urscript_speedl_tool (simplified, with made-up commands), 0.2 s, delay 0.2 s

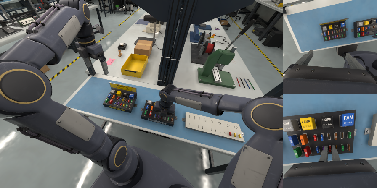R 131 603 333, 0 100 0, 96 0 -27, 12. L -218 312 438, 0 100 0, 85 0 -52, 110. Base. Camera 650, 0 76 65, 100 0 0

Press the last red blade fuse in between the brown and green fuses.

right: speedl(in_tool([0.002, 0.074, -0.096, 0.00, 0.00, 0.00]), a=5)
right: rq_move(227)
left: speedl(in_tool([0.000, 0.000, 0.000, 0.00, 0.00, 0.00]), a=5)
left: rq_move(0)
set_base([0.000, 0.000, 0.00])
